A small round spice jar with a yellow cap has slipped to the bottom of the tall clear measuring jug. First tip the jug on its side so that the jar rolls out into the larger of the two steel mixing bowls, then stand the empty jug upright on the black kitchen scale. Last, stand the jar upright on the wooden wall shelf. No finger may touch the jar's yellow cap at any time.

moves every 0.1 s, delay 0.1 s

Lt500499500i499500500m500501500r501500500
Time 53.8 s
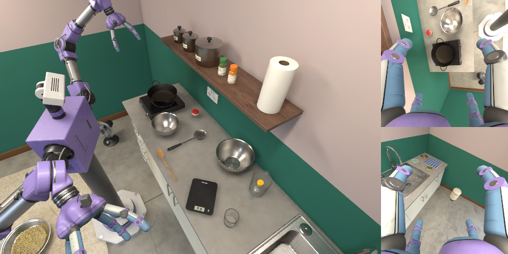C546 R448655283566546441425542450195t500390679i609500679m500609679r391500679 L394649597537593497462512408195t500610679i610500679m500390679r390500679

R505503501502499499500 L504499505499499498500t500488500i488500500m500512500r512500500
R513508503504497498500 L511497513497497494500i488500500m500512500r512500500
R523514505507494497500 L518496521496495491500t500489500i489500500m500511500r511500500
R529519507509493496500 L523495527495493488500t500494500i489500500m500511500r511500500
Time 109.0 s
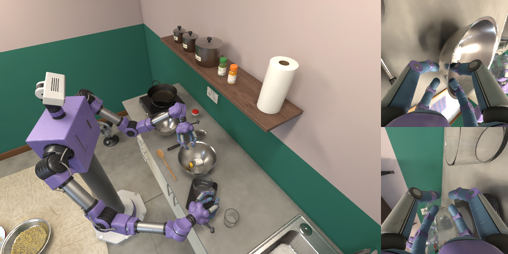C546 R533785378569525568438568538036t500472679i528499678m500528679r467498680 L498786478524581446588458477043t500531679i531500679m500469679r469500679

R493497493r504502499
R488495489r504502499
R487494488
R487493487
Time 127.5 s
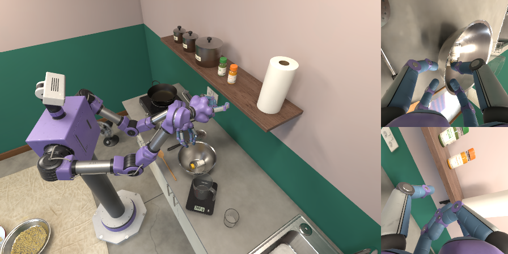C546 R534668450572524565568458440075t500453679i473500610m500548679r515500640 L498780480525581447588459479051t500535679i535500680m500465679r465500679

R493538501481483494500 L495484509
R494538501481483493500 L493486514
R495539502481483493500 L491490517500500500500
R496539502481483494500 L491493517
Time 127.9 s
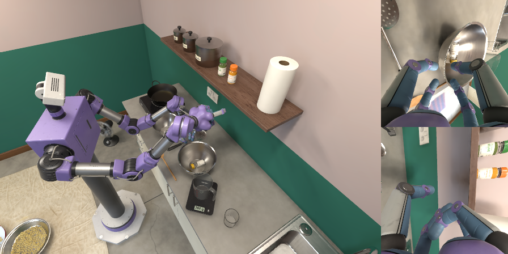C546 R531685451559537572573438472075t500453679i473500610m500547679r515500640 L495774486526581447588458479051t500535679i535500680m500465679r465500679

R495538502482483494500 L492495515
R495538502482482493500 L496496509
R495538501482482493500
R495538501482483494500 L500500500
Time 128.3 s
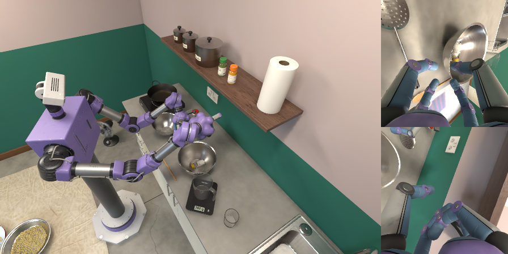C546 R529700452546549574569428505075t500453679i473500610m500547679r515500640 L493772490526581447588458479051t500535679i535500680m500465679r465500679

R495538501482483494500
R495537502482482493500
R495537501482482493500
R494537501483482494500
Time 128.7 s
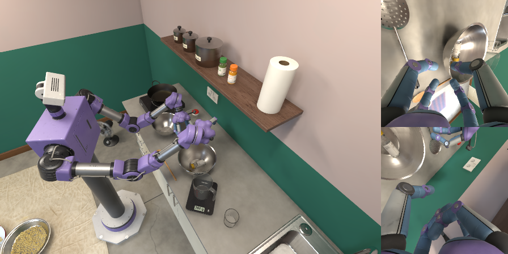C546 R526717452534564569555427540075t500453679i473500610m500547679r515500640 L493772490525581447588458479051t500535679i535500680m500465679r465500679

R494537501483481494500
R494537501483481494500
R493537501483482494500
R492537501483482495500
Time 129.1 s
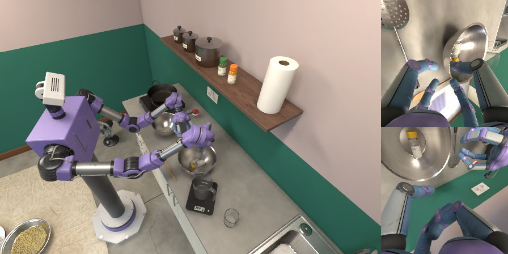C546 R523733452523577560533436570075t500453679i473500610m500547679r515500640 L493772490525581447588458479051t500535679i535500680m500465679r465500679

R493536500483481495500
R493535499483481495500
R492536500483481495500
R491536500483481496500
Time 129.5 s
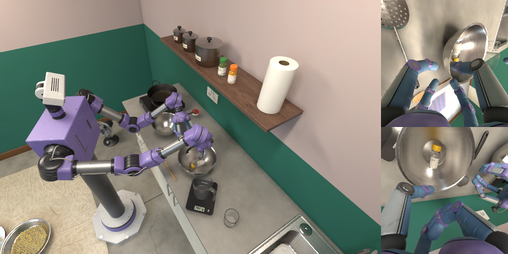C546 R520749451515589544505455589075t500453679i473500610m500547679r515500640 L493772490525581447588458479051t500535679i535500680m500465679r465500679

R491535500483481496500
R491533499484481497500
R491532499485482497500
R492528499486484498500
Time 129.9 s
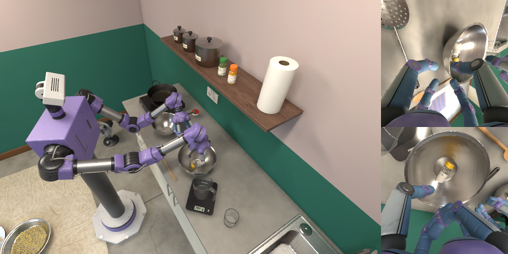C546 R516765450509596525477477595075t500453679i473500610m500547679r515500640 L493772490525581447588458479051t500535679i535500680m500465679r465500679

R493522500488486498500
R494517499491489499500
R495513499494492499500
R498507499496496499500
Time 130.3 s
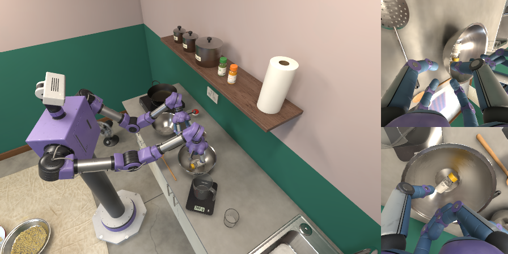C546 R513774449509599511457493590075t500453679i473500610m500547679r515500640 L493772490525581447588458479051t500535679i535500680m500465679r465500679

hold
hold
hold
R501510502
R502520503500501500500
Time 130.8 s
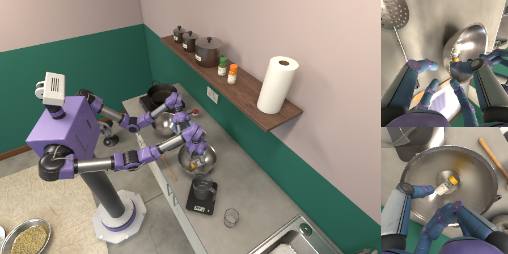C546 R512775449509599510456495590075t500453679i473500610m500547679r515500640 L493772490525581447588458479051t500535679i535500680m500465679r465500679

R502527504
R502526504499501499500
R502526503
R502524503
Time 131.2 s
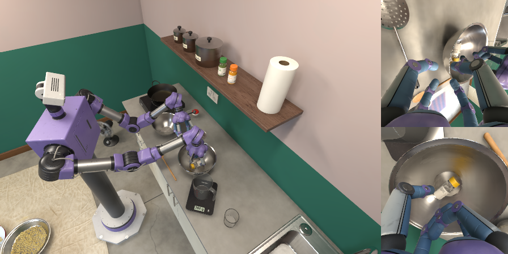C546 R513785451509599509457496590075t500453679i473500610m500547679r515500640 L493772490525581447588458479051t500535679i535500680m500465679r465500679

R502522502
R501520502500501499500
R501518501
R501517501
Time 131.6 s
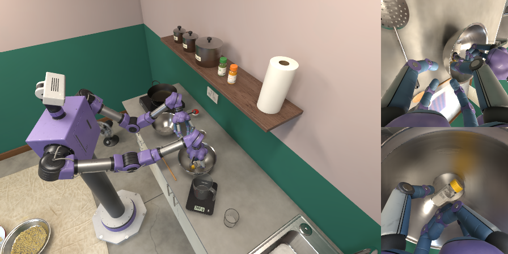C546 R514795452510599508458496591075t500453679i473500610m500547679r515500640 L493772490525581447588458479051t500535679i535500680m500465679r465500679

R501514500
R500513501500500500500
R500512501
R501511501
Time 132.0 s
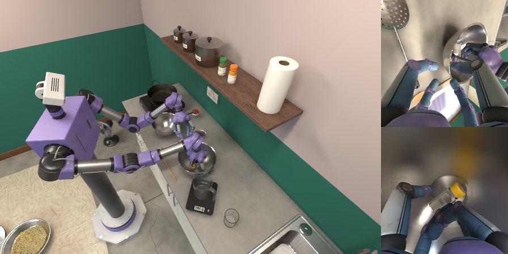C546 R514802452510599508458497591075t500453679i473500610m500547679r515500640 L493772490525581447588458479051t500535679i535500680m500465679r465500679

R501507500
hold
hold
Rt500513500m500492501
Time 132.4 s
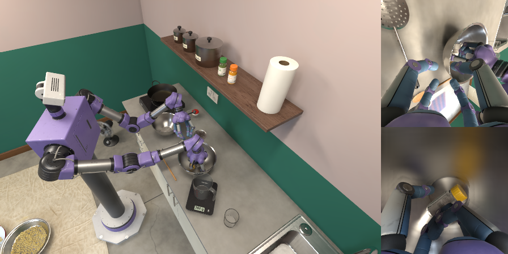C546 R515804452510599508458496591075t500453679i473500610m500547679r515500640 L493772490525581447588458479051t500535679i535500680m500465679r465500679

Rt500514500m500493502
Rt500513500m500493502
Rm500493501
Rm500493501
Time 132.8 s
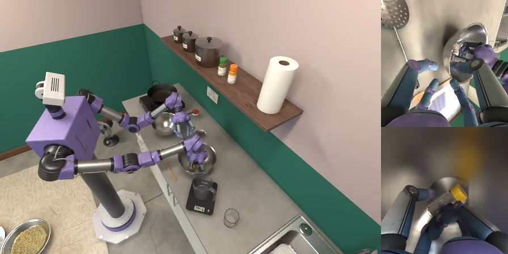C546 R515804452510599508458497591056t500466679i473500610m500541681r515500640 L493772490525581447588458479051t500535679i535500680m500465679r465500679

Rm500493501
Rt500501499m500493501
Rt500503498m500493501
Rt500504497m500493500
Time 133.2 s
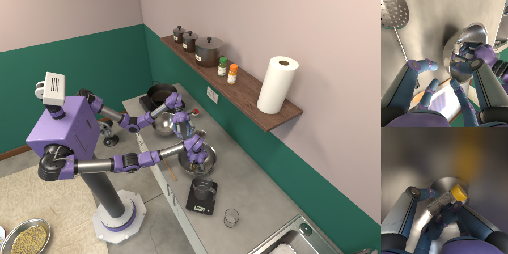C546 R515804452510599508458497591046t500468679i473500610m500534682r515500640 L493772490525581447588458479051t500535679i535500680m500465679r465500679

Rm500493500
Rt500502498m500493500
Rt500503497m500493500
R500499500t500503497m500493500
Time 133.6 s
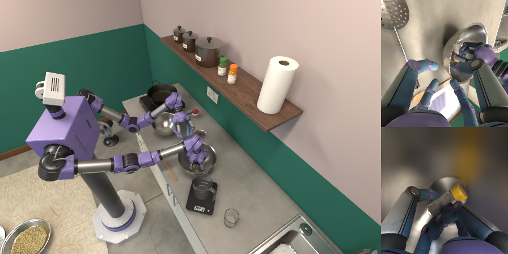C546 R515804452510599508458497591038t500471677i473500610m500529684r515500640 L493772490525581447588458479051t500535679i535500680m500465679r465500679

R499495499t500503497
R499490499t500505496m500492499
R499487500t500505496m500490498
R500486500t500501498
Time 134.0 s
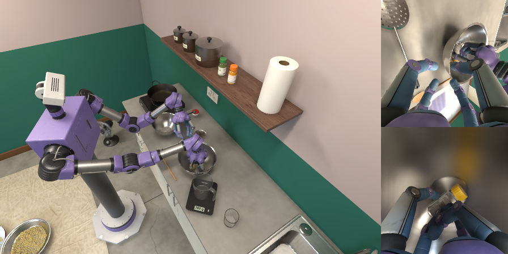C546 R514802452510599508458497591036t500472674i473500610m500528686r515500640 L493772490525581447588458479051t500535679i535500680m500465679r465500679

R500485500
R499484499
R499483499
R499484499
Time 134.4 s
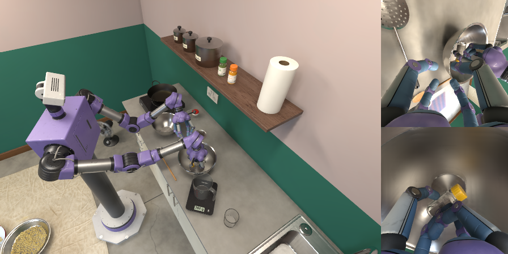C546 R514795452510599508458497591036t500470674i473500610m500526686r515500640 L493772490525581447588458479051t500535679i535500680m500465679r465500679

R500490499
hold
R500500500
hold
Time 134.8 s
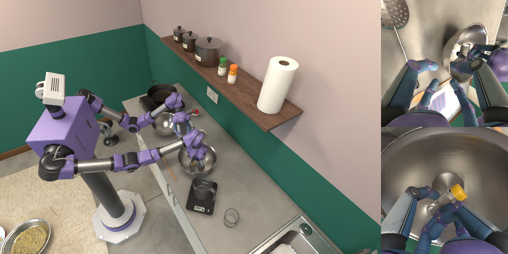C546 R514792451510599508458497591036t500470674i473500610m500526686r515500640 L493772490525581447588458479051t500535679i535500680m500465679r465500679

R500499500
R501494502502503500500
R502489503504505501500
R502485504505507501500
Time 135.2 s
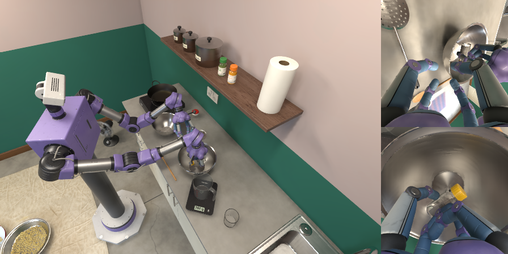C546 R514789452510599511461494592036t500470674i473500610m500526686r515500640 L493772490525581447588458479051t500535679i535500680m500465679r465500679

R502485504505507501500
R502484504506507501500
R503484503506507501500
R503484502506507501500
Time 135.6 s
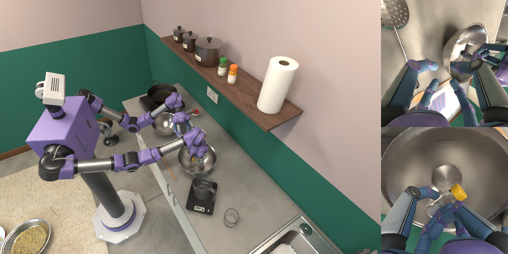C546 R515784454510598517470487595036t500470674i473500610m500526686r515500640 L493772490525581447588458479051t500535679i535500680m500465679r465500679

R503485502506507501500
R503485502506507501500
R503485501505507501500
R503484501505507501500
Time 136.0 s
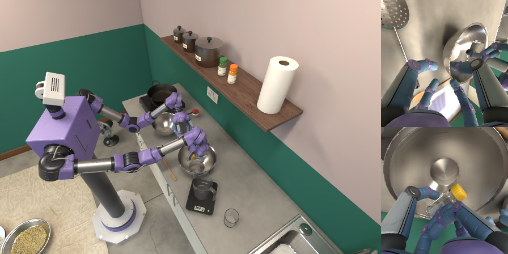C546 R516776455511596525482478596036t500470674i473500610m500526686r515500640 L493772490525581447588458479051t500535679i535500680m500465679r465500679

R503484501506507501500
R503485501506507501500
R503485501506507502500
R503487501505506502500
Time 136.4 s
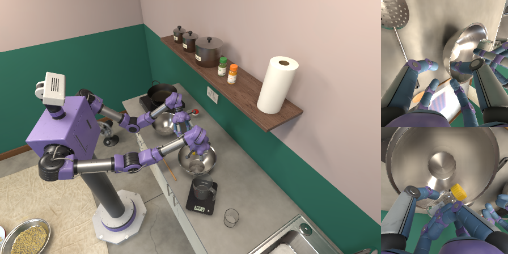C546 R518771456512594531491470595036t500470674i473500610m500526686r515500640 L493772490525581447588458479051t500535679i535500680m500465679r465500679

R503490500504505501500
R501495500
hold
hold
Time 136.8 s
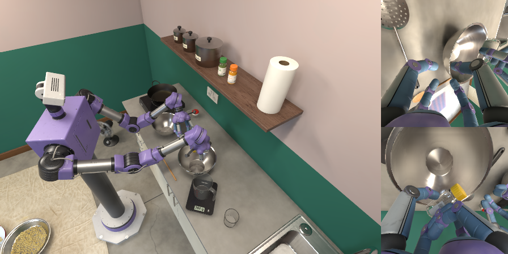C546 R518767456512593534497466594036t500470674i473500610m500526686r515500640 L493772490525581447588458479051t500535679i535500680m500465679r465500679

hold
R502492500503504501500
R504483500507508502500
R505475498510511502500
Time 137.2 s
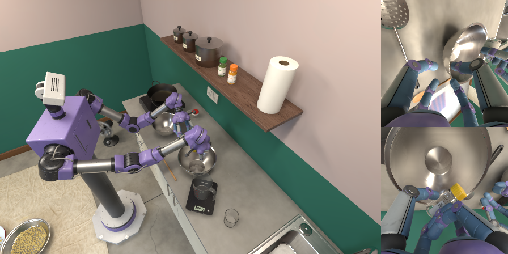C546 R519765456513592537501463593036t500470674i473500610m500526686r515500640 L493772490525581447588458479051t500535679i535500680m500465679r465500679

R506471498511513503500
R507467498513515504500
R507464499514516504500
R507464498514517505500
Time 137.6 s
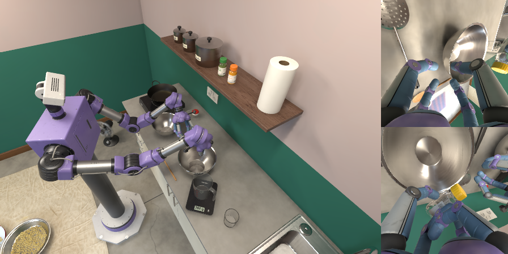C546 R522752456517586549522448583036t500469674i473500610m500525686r515500640 L493772490525581447588458479051t500535679i535500680m500465679r465500679

R506463498515517505500
R506463498515516505500
R506463497515516505500
R505463498515516505500
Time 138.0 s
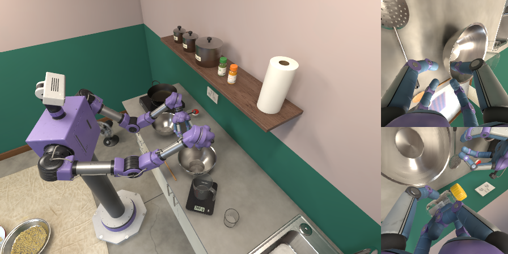C546 R525735456525575561544435562036t500469674i473500610m500525686r515500640 L493772490525581447588458479051t500535679i535500680m500465679r465500679

R505463497515516505500
R505463497515515505500
R505462498515515505500 L501500499
R504463497515515506500 L504502493
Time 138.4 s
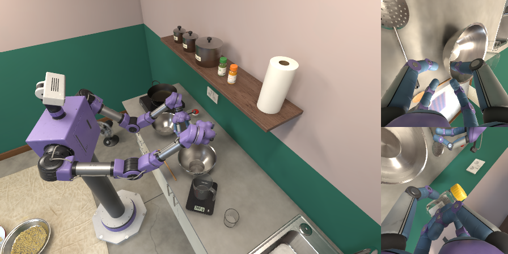C546 R527719455535563569561429534036t500469674i473500610m500525686r515500640 L493772490525581447588458479051t500535679i535500680m500465679r465500679

R504462497515515506500 L508503487
R504462497515515506500 L510506485
R504462497515515505500 L509508486
R504462497516515505500 L507511488
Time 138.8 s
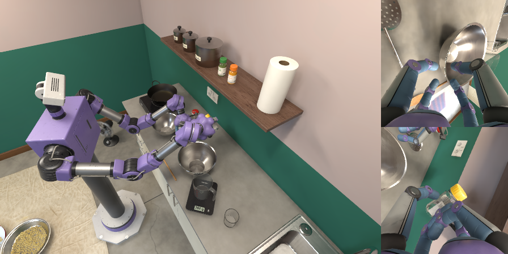C546 R529702454545551573572431504036t500469674i473500610m500525686r515500640 L496774485525581447588459478051t500535679i535500680m500465679r465500679

R504463496516515506500 L506511490
R503462497516515506500 L504513493
R503462497516515505500 L503513495
R503463496516514505500 L502513497
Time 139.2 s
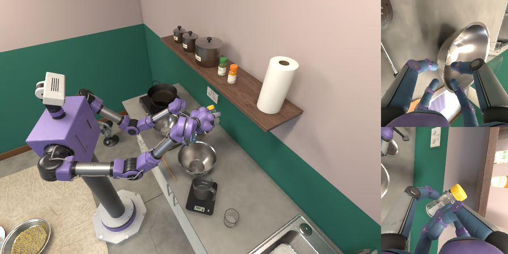C546 R531686452558539572576441472036t500469674i473500610m500525686r515500640 L498779481525581447588459478051t500535679i535500680m500465679r465500679

R504463496516514505500 L501513497
R504463497516514506500 L501513497
R504463498516514505500 L501511497
R505464498516515505500 L501507499
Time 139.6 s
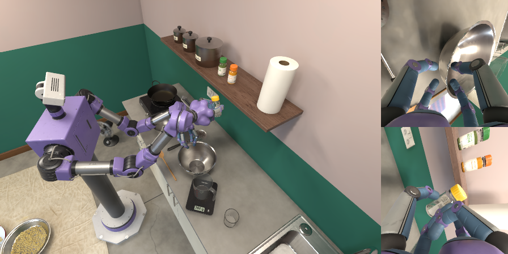C546 R533669450569528567572458444036t500469674i473500610m500525686r515500640 L499785479525581447588458479051t500535679i535500680m500465679r465500679

R506465498517515505500
R507466499517514505500
R509469500517513504500
R511474501515512503500
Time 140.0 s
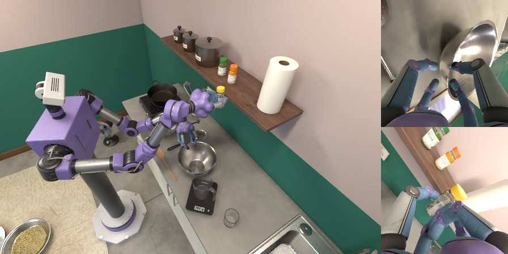C546 R537654449580519557560480423036t500470674i473500610m500525686r515500640 L499786479525581447588458479051t500535679i535500680m500465679r465500679

R512479503513511503500
R511485504511509502500
R509490504508506501500
R506495503504503500500
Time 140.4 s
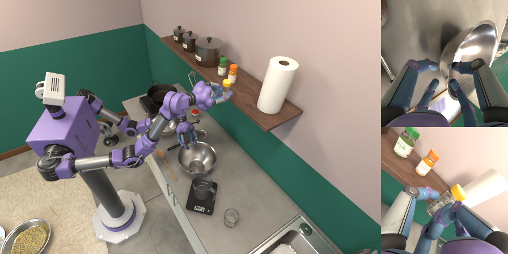C546 R542646450586513548549498413036t500470674i473500610m500525686r515500640 L499786479525581447588458479051t500535679i535500680m500465679r465500679

hold
hold
hold
hold
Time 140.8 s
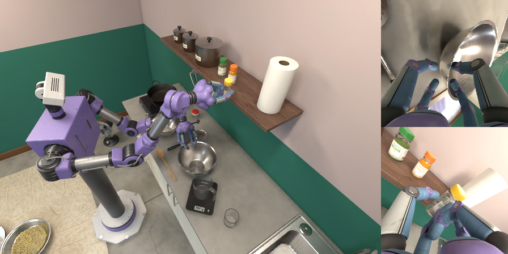C546 R543645451587512547548500412036t500469674i473500610m500525686r515500640 L499786479525581447588458479051t500535679i535500680m500465679r465500679

hold
R508501504
R516501508500500499500
R521501511
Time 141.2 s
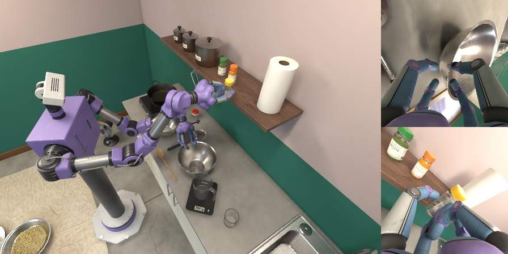C546 R545645452587512547548500412036t500469674i473500610m500525686r515500640 L499786479525581447588458479051t500535679i535500680m500465679r465500679

R521500510500500498500
R521500510
R520501511500500498500
R518503510
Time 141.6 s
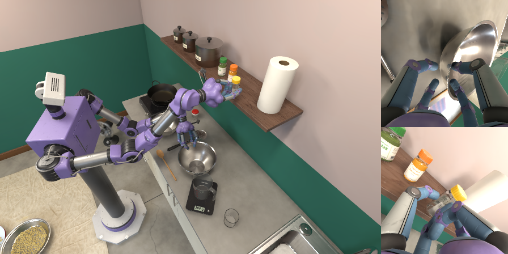C546 R554645457587511547548499412036t500469674i473500610m500525686r515500640 L499786479525581447588458479051t500535679i535500680m500465679r465500679

R516505508
R510507505500500499500
R505509503
R501508501
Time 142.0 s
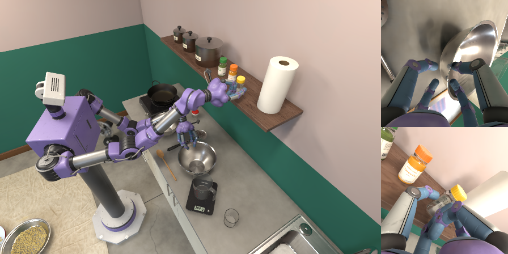C546 R560648460588509547548498412036t500470674i473500610m500525686r515500640 L499786479525581447588458479051t500535679i535500680m500465679r465500679

R500506500
hold
hold
hold
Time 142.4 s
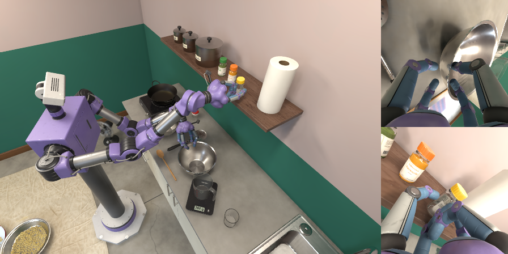C546 R560650460588509547548498412036t500469674i473500610m502525686r515500640 L499786479525581447588458479051t500535679i535500680m500465679r465500679

hold
Rt500489500m500507500
hold
Rt500489500m499507500
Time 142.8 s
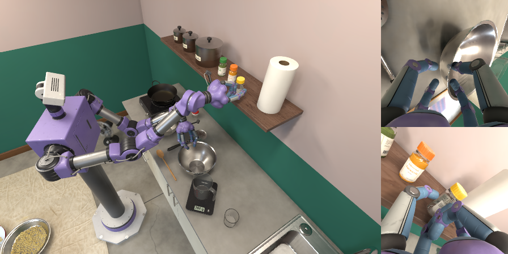C546 R560650460588509547548498412047t500462674i473500610m502528686r515500640 L499786479525581447588458479051t500535679i535500680m500465679r465500679

R500500500t500489499m499507500
Rt500496499m499507500r507500489
Rt500501498m499507500
Rt500506497m499507500
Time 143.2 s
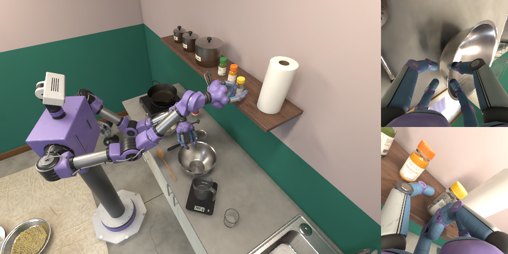C546 R560650460588509547548498412062t500454673i474500610m501535686r515500640 L499786479525581447588458479051t500535679i535500680m500465679r465500679

Rt500506497m499507499
Rt500505497m500507499
Rt500504497m500507499
Rm500507499
